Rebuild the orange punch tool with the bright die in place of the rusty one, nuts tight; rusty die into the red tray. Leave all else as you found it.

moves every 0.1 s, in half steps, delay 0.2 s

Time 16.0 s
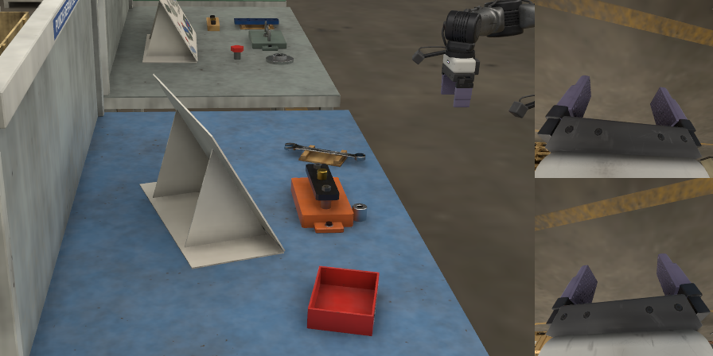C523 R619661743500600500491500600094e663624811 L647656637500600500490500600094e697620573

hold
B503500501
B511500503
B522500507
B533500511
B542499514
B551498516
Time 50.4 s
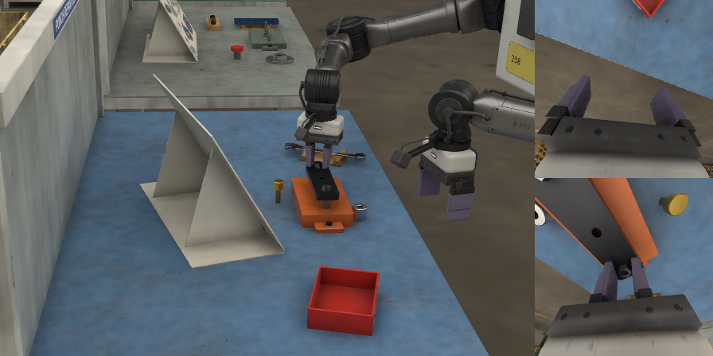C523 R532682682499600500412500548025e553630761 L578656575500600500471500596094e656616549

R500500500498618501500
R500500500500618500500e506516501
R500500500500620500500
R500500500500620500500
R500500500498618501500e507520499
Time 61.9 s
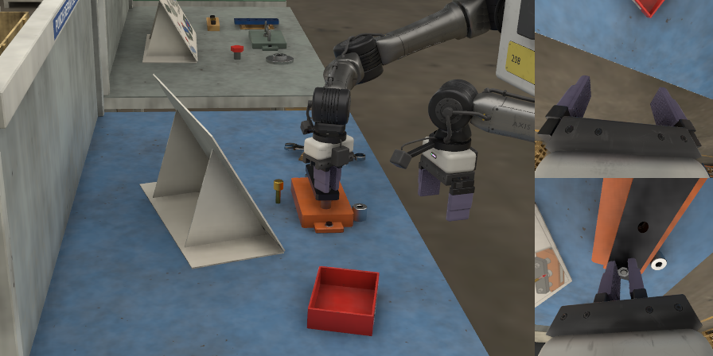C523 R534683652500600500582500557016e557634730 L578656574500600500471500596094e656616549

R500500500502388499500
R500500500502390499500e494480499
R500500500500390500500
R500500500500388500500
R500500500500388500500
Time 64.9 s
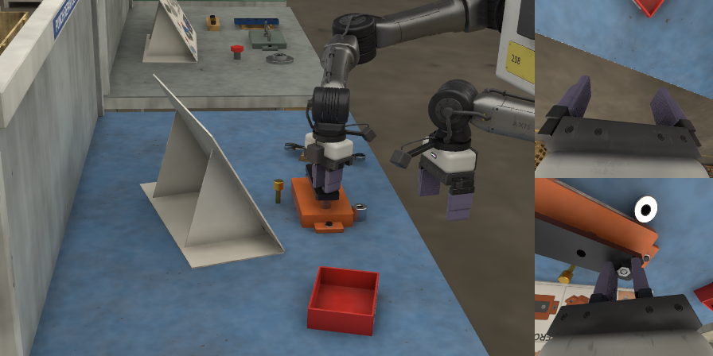C523 R534683652500600500547500412025e553621730 L578656574500600500471500596094e656616549

R500502500500620500500
R500502500501620502500e502504499
R500500500500620500500
R500498500500618500500
R500500500500618500500e501506502
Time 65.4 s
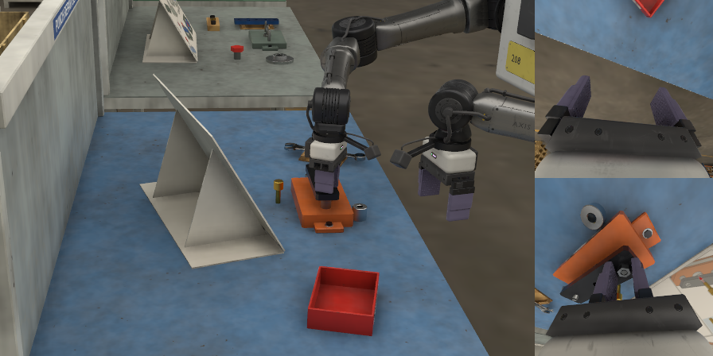C523 R534683652500600500443500418025e554623730 L578656574500600500471500596094e656616549

R500500500500618500500
R500500500500620500500
R500500500500620500500
R500500500500618500500e503508503
R500500500500618500500
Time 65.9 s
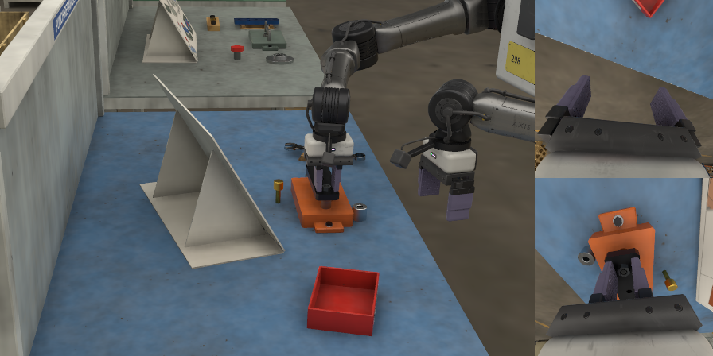C523 R534683652500600500401500512025e554626730 L578656574500600500471500596094e656616549

R500500500500620500500
R500502500500620500500e503510500
R500500500500618500500
R500500500500618500500
R500500500500620500500
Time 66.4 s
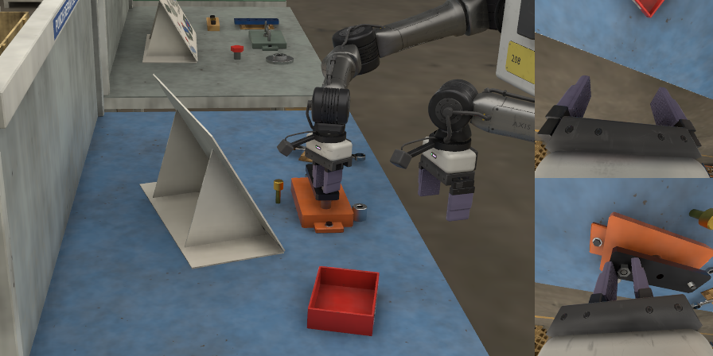C523 R534683652500600500455500589025e555628730 L578656574500600500471500596094e656616549

R500500500500618500500e503510500
R500500500501618502500
R500500500501618502500
R502500499498620501500
R500500500498610501475e504514502
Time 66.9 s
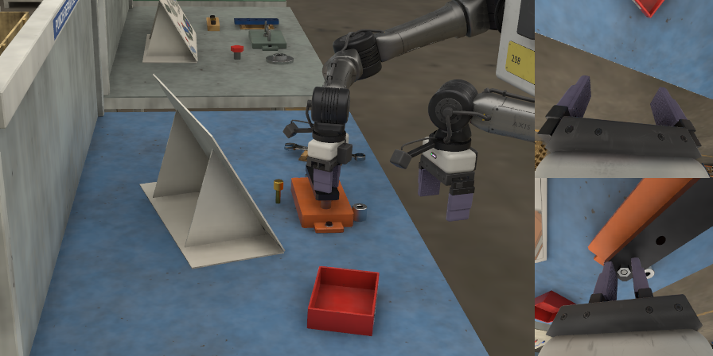C523 R534683652500600501567500574025e556632730 L578656574500600500471500596094e656616549

R500500500500570500500
R500500500500526500500
hold
R500500500500500500500
hold
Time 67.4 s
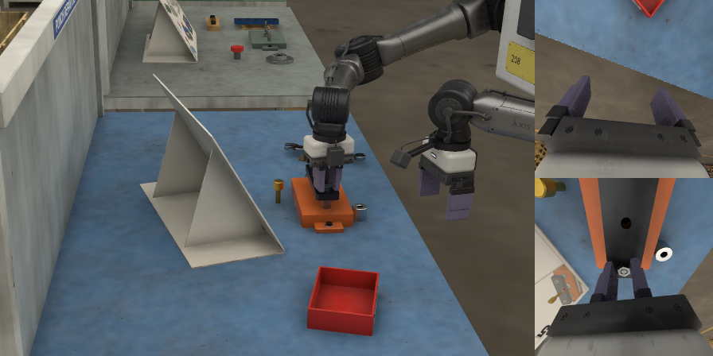C523 R534683652500600500595500530017e557634730 L578656574500600500471500596094e656616549

hold
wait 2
R500500500500452500500
R500500500500404500500
R500500500500382500500
R500500500500380500500e493478501
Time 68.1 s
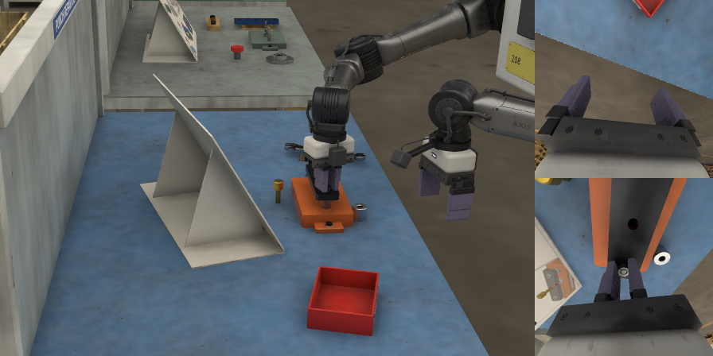C523 R534683652500600500580500560016e557633730 L578656575500600500471500596094e656616549

R500500500500382500500
R500500500500382500500
R500500500500382500500
R500500500500380500500e494482499
R500500500500380500500
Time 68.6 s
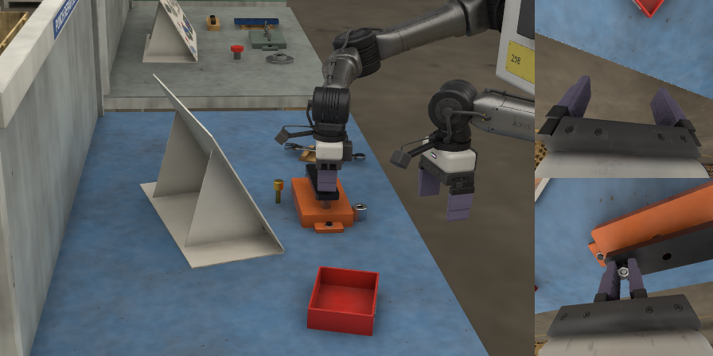C523 R534683652500600500484500599016e555629731 L578656575500600500471500596094e656616549

R500500500502382499500
R500500500501382502500
R500500500500382500500
R500500500500380500500e496484498
R500500500500382500500
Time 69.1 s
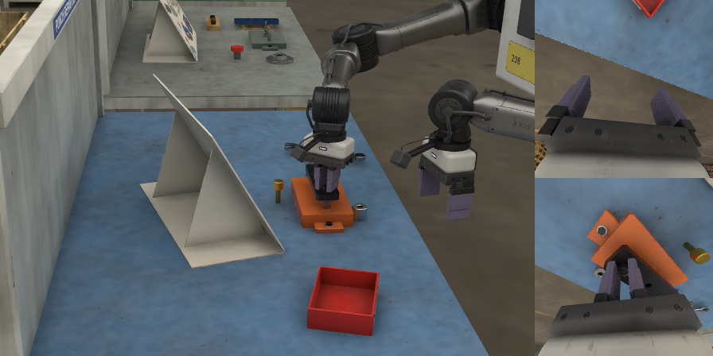C523 R534683652500600500405500531016e554626730 L578656575500600500471500596094e656616549

R500500500500380500500
R500500500500382500500
R500500500500382500500e497486497
R500500500500380500500
R500500500500380500500
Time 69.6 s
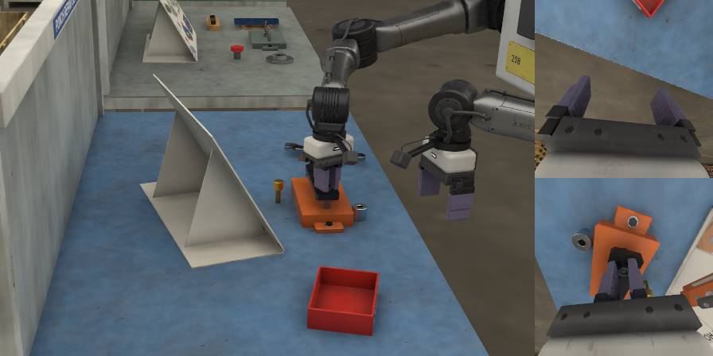C523 R534682652500600500429500430016e554623730 L578656574500600500471500596094e656616549

R500500500501380502500
R500500500500382500500e498490494
R500500500500382500500
R500500500500380500500
R500500500500390500510
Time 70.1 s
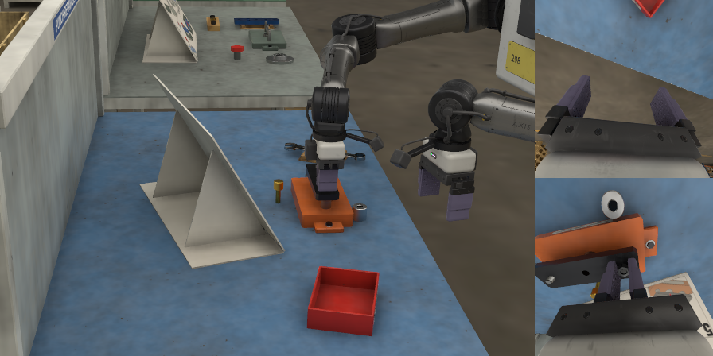C523 R534682652500600500529500404016e553621730 L578656575500600500471500596094e656616549

R500500500500430500509
R500500500500472500500
hold
R500500500500508500500
R500500500500550500500e499496498
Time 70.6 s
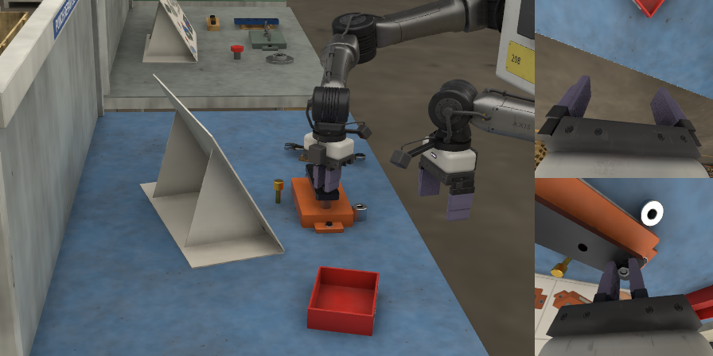C523 R534682652500600500574500433025e553621730 L578656574500600500471500596094e656616549

R500500500500594500500
R500500500500614500500
R500500500500618500500e501504502
R500500500500620500500
R500500500501618502500
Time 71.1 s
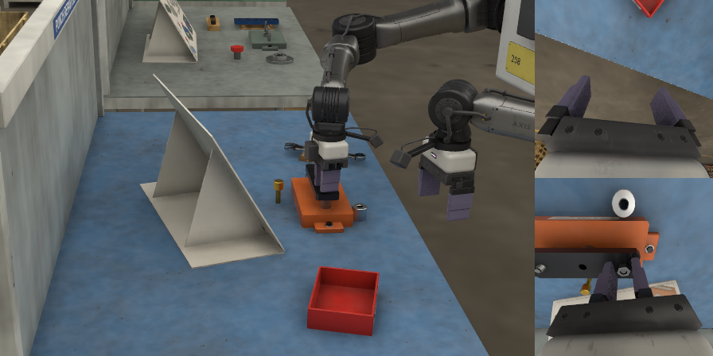C523 R534682652500600500516500401025e553621730 L578656575500600500471500596094e656616549

R501502502501618502500
R500500500500620500500e501506502
R500500500500620500500
R500500500500618500500
R500500500500618500500e502508499
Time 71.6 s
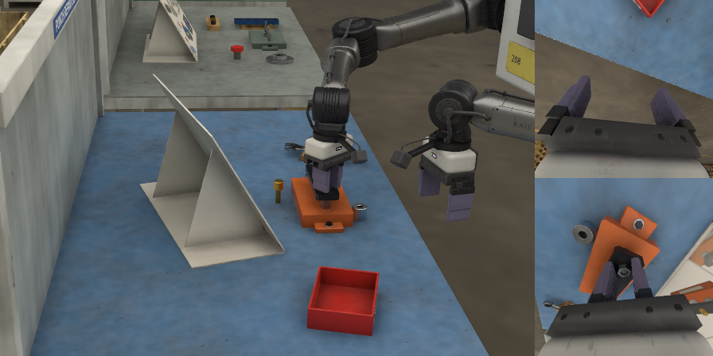C523 R534682652500600500414500449025e554623730 L578656575500600500471500596094e656616549

R500500500500620500500
R500498500498620501500
R500500500498620501500e501510502
R500502500500618500500
R500500500500618500500
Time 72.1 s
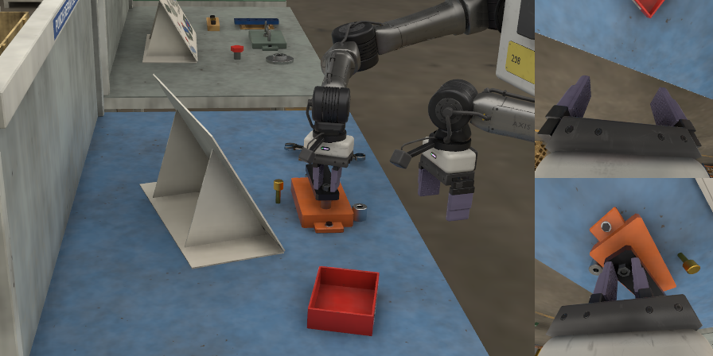C523 R534682652500600500415500553025e554626731 L578656574500600500471500596094e656616549

R500500500500618500500
R500500500500618500500e503510500
R500502500500620500500
R500500500500620500500
R500500500500618500500e504512502
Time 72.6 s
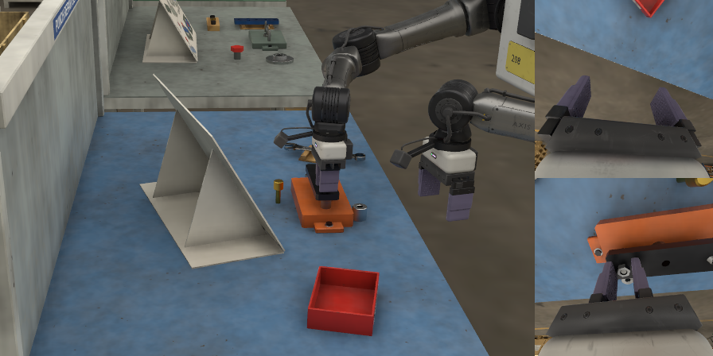C523 R534682652500600500508500600025e555630730 L578656575500600500471500596094e656616549

R500500500500618500500
R500500500498620501500
R500500500500610500475
R500500500500570500500e503506500
hold
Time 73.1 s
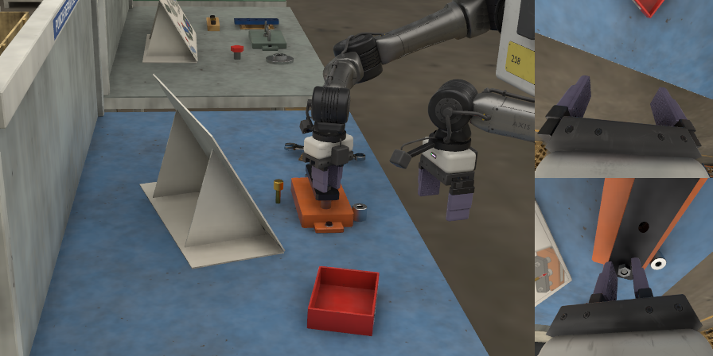C523 R534682652500600500591500541025e557634730 L578656575500600500471500596094e656616549

R500500500500504500500
hold
hold
hold
hold
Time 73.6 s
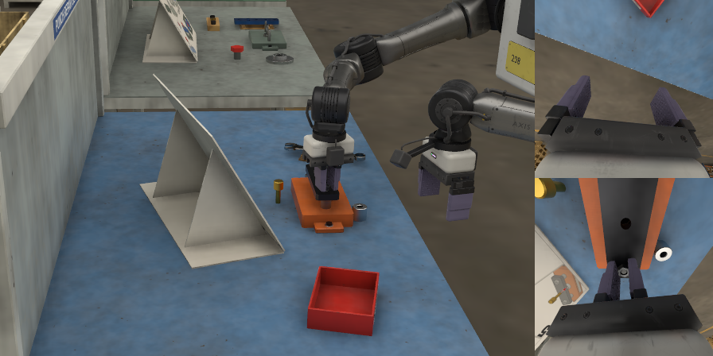C523 R534682652500600500595500530016e557634730 L578656575500600500471500596094e656616549

hold
R500500500500452500500
R500500500500404500500
R500500500500384500500
R500500500500382500500e493478501
R500500500500380500500
R500500500500380500500
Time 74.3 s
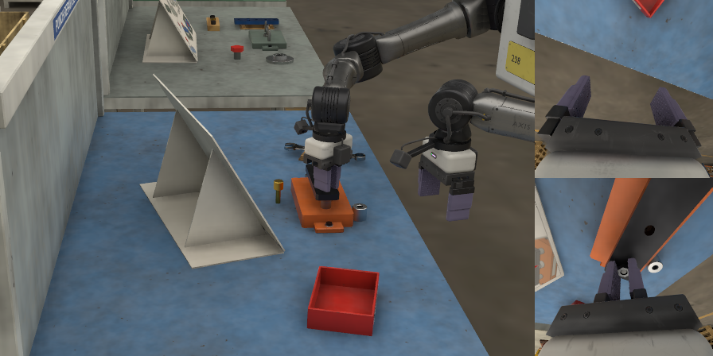C523 R534682652500600500557500582016e556631730 L578656575500600500471500596094e656616549

R500500500500382500500
R500500500500382500500e495484497
R500500500500380500500
R500500500500380500500
R500500500500382500500
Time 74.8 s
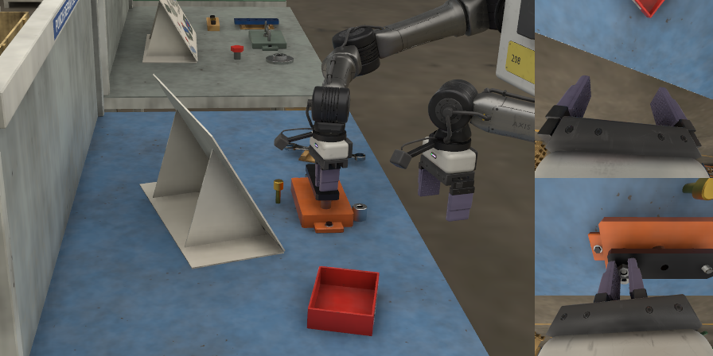C523 R534682652500600500453500588016e555627730 L578656575500600500471500596094e656616549

R500500500500382500500e496484498
R500500500500382500500
R500500500500380500500
R500500500500380500500
R500500500501382502500e497486497
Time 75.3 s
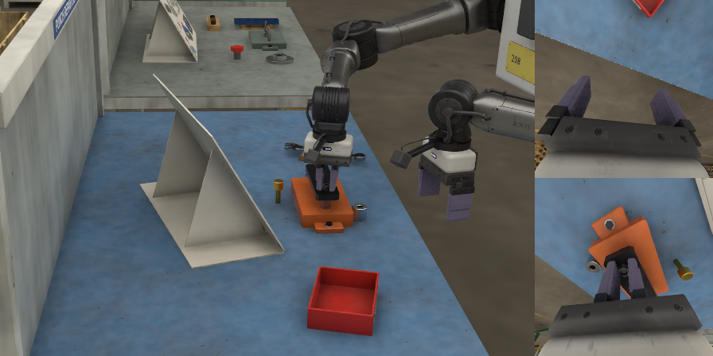C523 R534682652500600500400500499016e554624730 L578656574500600500471500596094e656616549

R500500500501382502500
R500500500500382500500
R500500500500382500500
R500500500500382500500e497488497
R500500500500382500500
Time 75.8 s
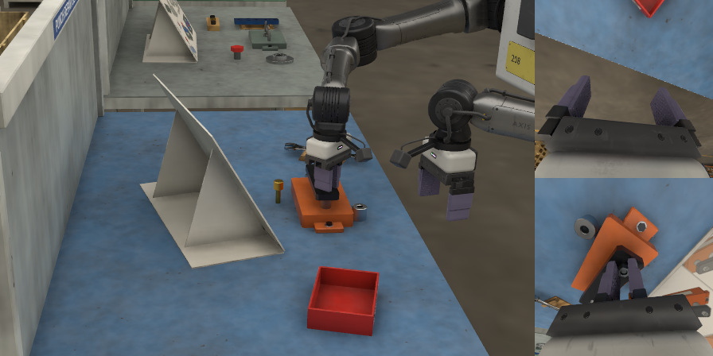C523 R534682652500600500455500411016e553622730 L578656575500600500471500596094e656616549

R500500500500382500500
R500500500500380500500
R500500500500388500510e499490498
R500500500500430500509
R500500500500474500500
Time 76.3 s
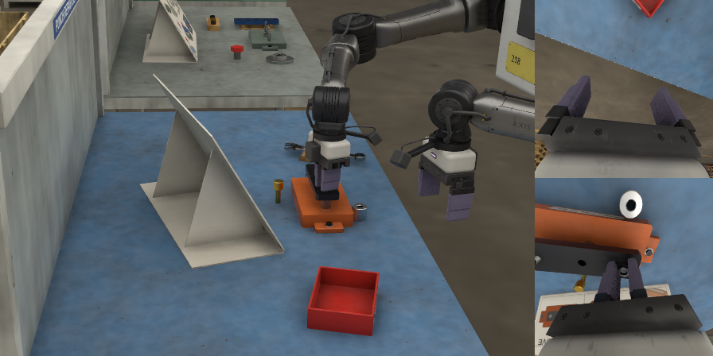C523 R534682652500600500558500419016e553620730 L578656575500600500471500596094e656616549

hold
R500500500501508502500
R500500500501550502500
R500500500500592500500
R500500500499614498500e500506500
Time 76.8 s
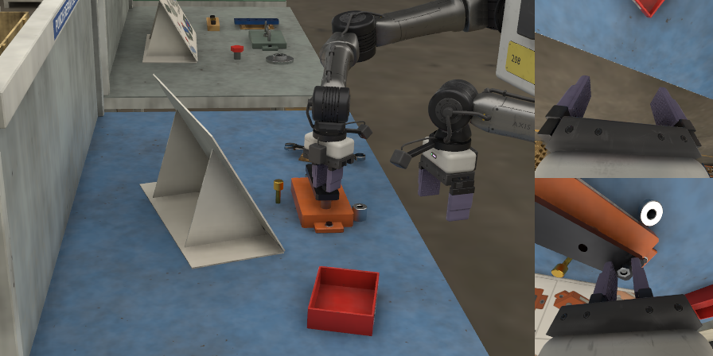C523 R534682652499600500570501428025e553620730 L578656574500600500471500596094e656616549

R500500500500618500500
R500500500500620500500
R500500500500620500500
R500500500500620500500e501504502
R500500500500618500500
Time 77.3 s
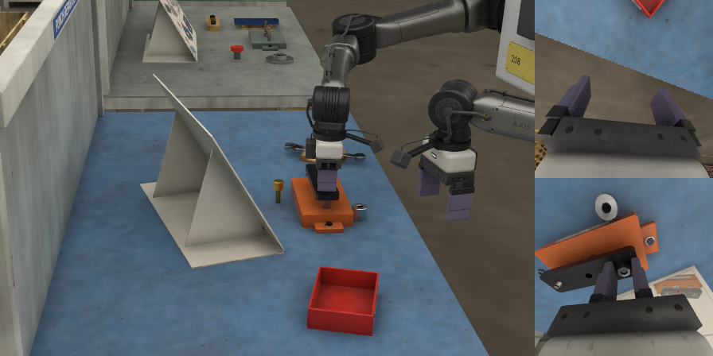C523 R534682652500600500473500404025e553622730 L578656574500600500471500596094e656616549

R499500498500618500500
R500502500500618500500
R500500500501618502500e502504499
R500500500500618500500
R499498498500620500500
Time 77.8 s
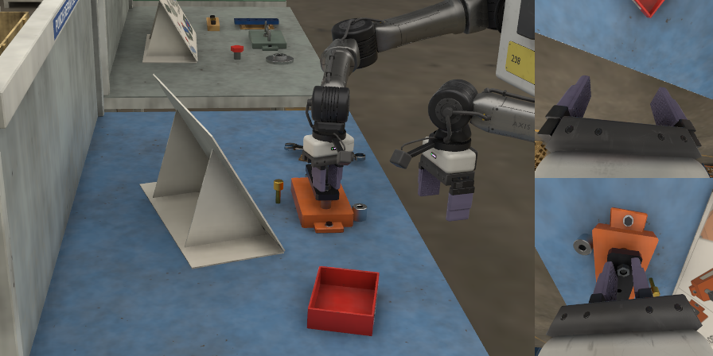C523 R534682652500600500402500479025e554624730 L578656574500600500471500596094e656616549

R501500502500620500500
R501500502500618500500e501508502
R500502500500618500500
R499500498500618500500
R500500500500618500500e503512500
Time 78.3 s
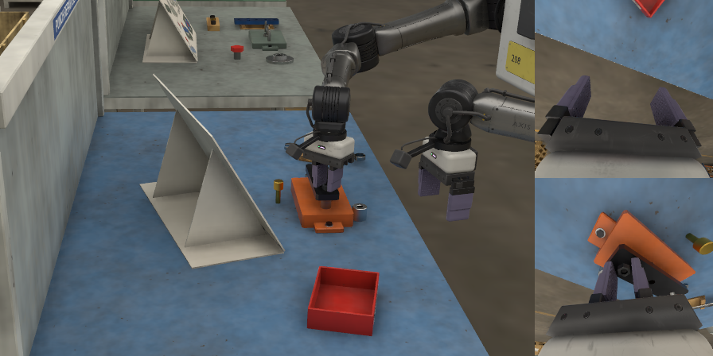C523 R534682652500600500437500577025e555627730 L578656575500600500471500596094e656616549

R500500500500618500500
R500500500501620502500
R500500500500620500500e504512502
R500500500498618501500
R500500500498618501500
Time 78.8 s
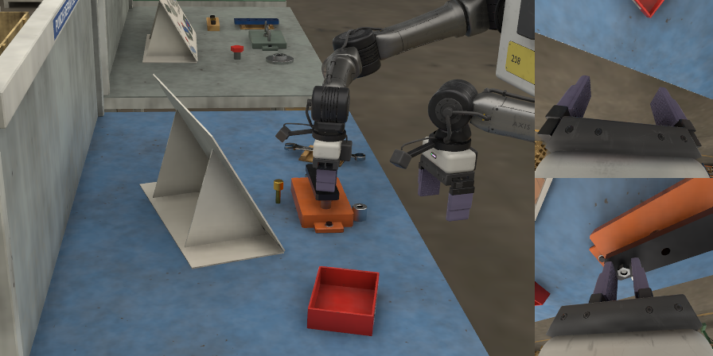C523 R534682652500600500540500592025e556631730 L578656575500600500471500596094e656616549

R501502502500610500475
R500500500500570500500
Re499498498
R500498500500504500500
R500500500
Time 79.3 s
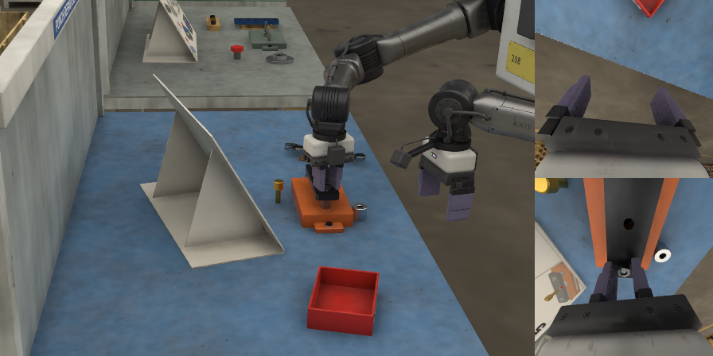C523 R534682652500600500595500531025e557634730 L578656574500600500471500596094e656616549

hold
hold
hold
hold
R500500500500452500500
R500500500500404500500
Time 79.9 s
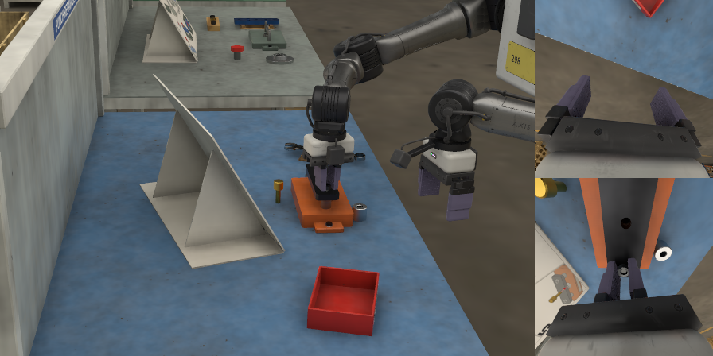C523 R534682652500600500595500530016e557634730 L578656575500600500471500596094e656616549

R500500500500384500500e493480501
R500500500500382500500
R500500500500382500500
R500500500500380500500
R500500500500380500500e495482497
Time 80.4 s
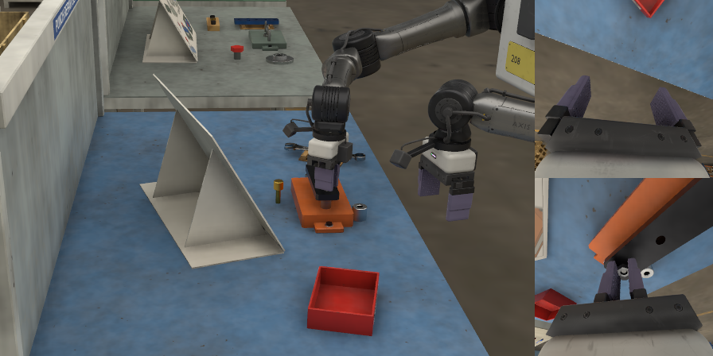C523 R534682652500600500537500593016e555630731 L578656575500600500471500596094e656616549

R500500500500380500500
R500500500501382502500
R500500500501382502500
R500500500502380499500e497484497
R500500500502382499500
